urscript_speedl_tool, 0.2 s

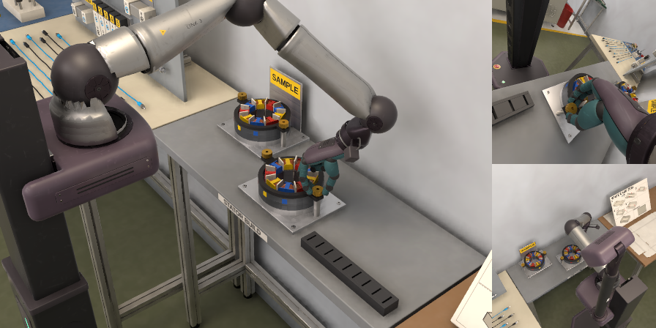R 141 869 1109, 1 100 -1, -93 1 36, 18, tips 15 30 124, 24 63 125, 6 63 125, -10 41 58, -21 40 52. Base. Camera 1806, -1 58 81, 100 2 0

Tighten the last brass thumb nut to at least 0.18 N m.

speedl(in_tool([0.000, 0.000, 0.000, -0.01, 0.00, 2.14]), a=5)
rq_move(247)
set_thumb([0.000, 0.000, 0.000])
set_index([0.000, 0.000, 0.000])
set_middle([0.000, 0.000, 0.000])
set_ring([0.000, 0.000, 0.000])
set_little([-0.002, 0.005, -0.004])
set_base([0.000, 0.000, 0.00])
